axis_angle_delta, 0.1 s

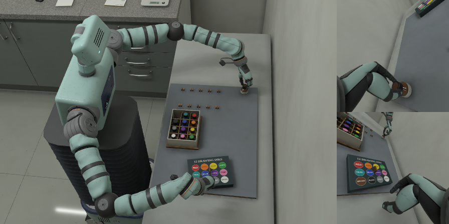R 549 -336 118, 0 0 -100, 71 71 0, 15, tips 13 20 104, 13 59 105, 6 36 62. L 685 264 65, 0 0 -100, -71 71 0, 10, tips 13 -22 104, 13 -53 105, 6 -36 62. Base. Camera 623 -1014 1482, -16 60 -78, 99 15 -9

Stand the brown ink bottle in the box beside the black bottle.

right position: 0.0 0.0 0.0; gripper: 1.5; thumb: 0.0 0.0 0.0; index: 0.0 0.0 0.0; middle: 0.0 0.0 0.0
left position: 0.0 0.0 0.0; gripper: 0.0; thumb: 0.2 -1.8 -0.6; index: 0.3 1.7 -0.7; middle: 0.0 0.0 -0.3
base: 0.0 0.0 0.0
